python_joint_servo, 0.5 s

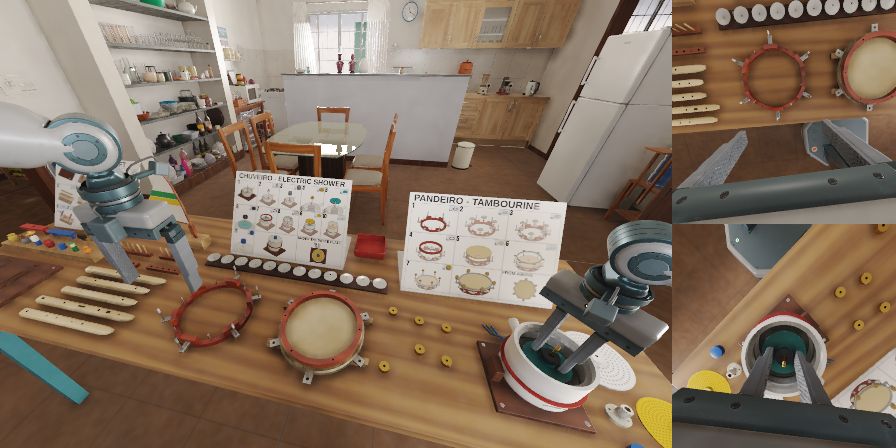R joints 88 70 -83 128 -88 93 113, 454 -364 114, 0 0 -100, 82 57 0, 37. L joints -13 124 17 127 118 -72 42, 419 397 237, 0 0 -100, 0 -100 0, 128. Torso joints 639. Base. Camera 142 13 584, 82 13 -55, 15 -99 0
right.servo_j([1.527, 1.229, -1.457, 2.239, -1.539, 1.631, 1.971])
right.gripper.move(0.037)
left.servo_j([-0.220, 2.156, 0.290, 2.225, 2.054, -1.255, 0.729])
left.gripper.move(0.128)
torso.move(0.639)
base.move(0.000, 0.000, 0.000)

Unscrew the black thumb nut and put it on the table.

right.servo_j([1.529, 1.228, -1.456, 2.238, -1.535, 1.634, 1.779])
right.gripper.move(0.000)
